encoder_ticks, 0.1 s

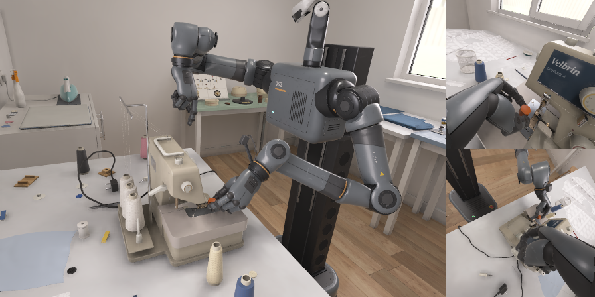R joints 84 53 -53 109 98 -101 -30, 519 -89 1068, 22 -52 -83, -16 82 -55, 0, tips 35 77 95, 30 110 121, 6 40 65, -13 38 60. L joints -6 33 -27 134 -7 -73 112, 512 176 863, 49 -53 -69, -61 -77 16, 7, tips 18 -30 123, 25 -62 125, 6 -45 64, -14 -43 56. Torso joints 589. Base. Camera 849 767 1312, -47 -79 -38, -87 49 6
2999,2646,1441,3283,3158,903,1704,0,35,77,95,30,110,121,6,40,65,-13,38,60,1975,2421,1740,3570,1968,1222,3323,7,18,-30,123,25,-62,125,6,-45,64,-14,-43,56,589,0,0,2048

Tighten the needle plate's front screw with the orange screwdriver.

3000,2645,1441,3281,3158,903,1704,0,35,77,94,29,110,121,6,40,65,-13,38,60,1964,2471,1780,3576,2083,1295,3243,0,20,-42,120,24,-52,121,6,-45,64,-14,-43,56,589,0,0,2048
